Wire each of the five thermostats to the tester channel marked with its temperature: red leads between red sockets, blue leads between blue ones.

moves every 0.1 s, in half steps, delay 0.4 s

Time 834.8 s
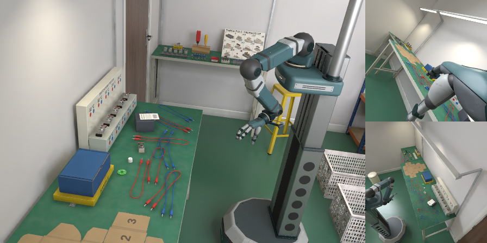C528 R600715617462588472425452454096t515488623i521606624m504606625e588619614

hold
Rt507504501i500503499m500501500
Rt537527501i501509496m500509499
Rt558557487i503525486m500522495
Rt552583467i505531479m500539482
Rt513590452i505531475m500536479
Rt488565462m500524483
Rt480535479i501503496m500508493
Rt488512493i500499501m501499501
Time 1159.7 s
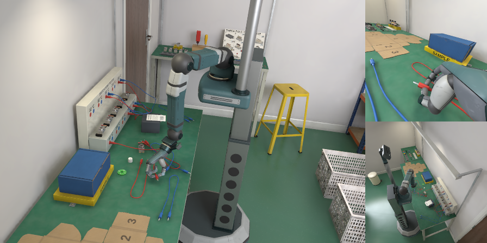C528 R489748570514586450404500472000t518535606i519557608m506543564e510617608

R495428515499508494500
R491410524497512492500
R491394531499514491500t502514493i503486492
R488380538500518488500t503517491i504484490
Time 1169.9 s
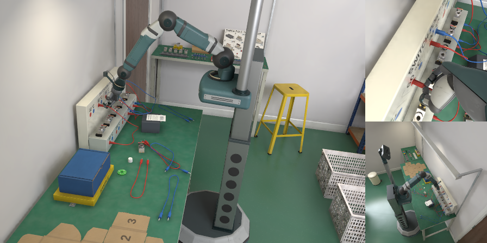C528 R409708667448566446511569572000t517539605i519553607m506545563e489585673

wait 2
Rt502510494i502491493m500500502
Rt501499499i500504498m500499507
Rt500490502i498513500m500497509
Rt501488503i498514501m500498508
Rt500488503i497513502m500500505
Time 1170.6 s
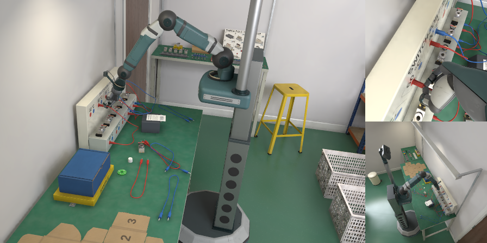C528 R409708667448565446511569572000t517538605i519553607m506545563e489585673

Rt500495500i499505501m500502503
Rt500499499i500501500
Rt500501499i500498500
R504500500
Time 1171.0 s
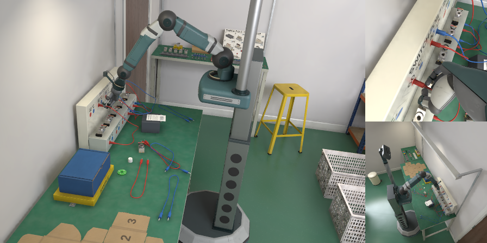C528 R409708667447565446511569572006t517531606i518563607m506542571e489585673

R507500500
hold
hold
R502500499
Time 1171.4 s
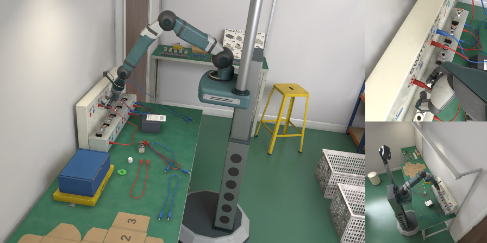C528 R408708667448565445511569572014t518526607i517568608m506544574e489585673

hold
R501498502
R507492507500502500500
R513484513
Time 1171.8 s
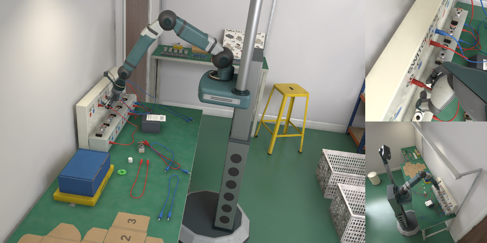C528 R409708667448565445511569572013t517527607i517566608m506544574e489584673

R517476516500502500500
R520468513500502500500
R522454505
R528440499
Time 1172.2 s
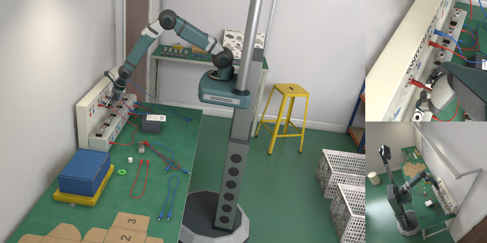C528 R410707667447565446511569572013t517527607i517566608m506544574e490584673

R528436497
R524440497
R514464496
hold
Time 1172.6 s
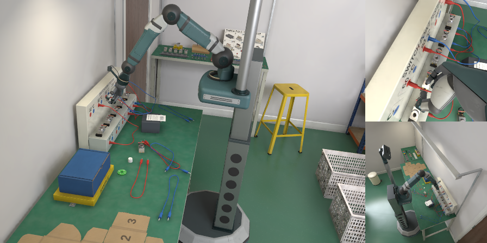C528 R414701670446565446512569572013t517527607i517566608m506544574e494577675

hold
hold
B499500500
B490500500
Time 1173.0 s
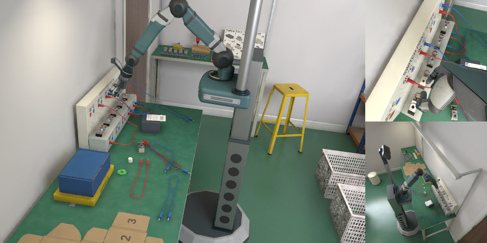C528 R419690669446565446512569572013t517527607i517566608m506544574e501568674

B475500500
B460500500
R509494499 B451500500
B451500500
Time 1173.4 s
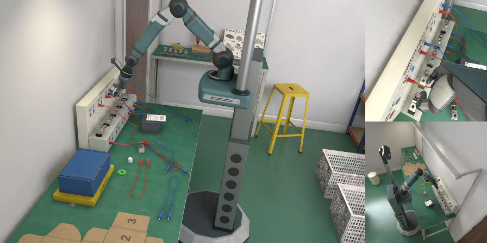C528 R419690669447565446512569572013t517527607i517566608m506544574e502568674

B460500500
B476500500
hold
hold
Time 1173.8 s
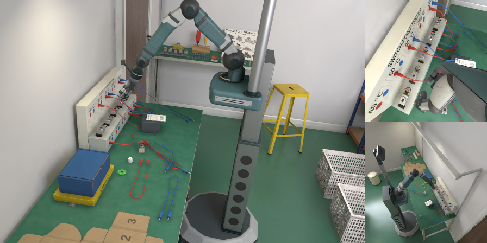C528 R435690665446565446512569572013t517527607i517566608m506544574e515568671

hold
hold
hold
hold
